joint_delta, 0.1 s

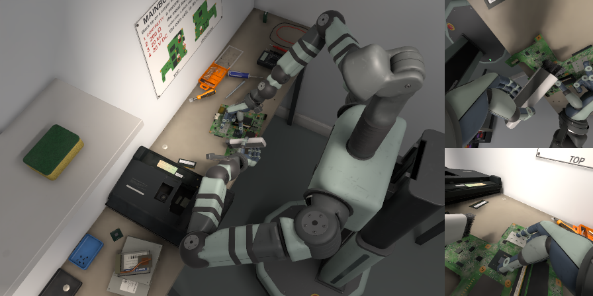R joints 97 55 40 111 -5 11 -45, 472 -151 767, -7 58 -81, 99 11 0, 46, tips 13 -2 106, 16 77 107, 5 38 53, -9 36 47. L joints 73 35 85 116 35 -1 96, 367 -79 835, 17 -98 -11, 42 -3 91, 36, tips 14 -14 105, 17 -62 105, 3 -62 105, -11 -62 102. Torso joints 674. Base. Camera 130 523 1971, 24 -42 -87, -90 -44 -4

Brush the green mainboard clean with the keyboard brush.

R497494499494508498507486t500515502i498489501m500500500r500500500 L500496499482495488491485t501465488i500521494m500511496r500504499
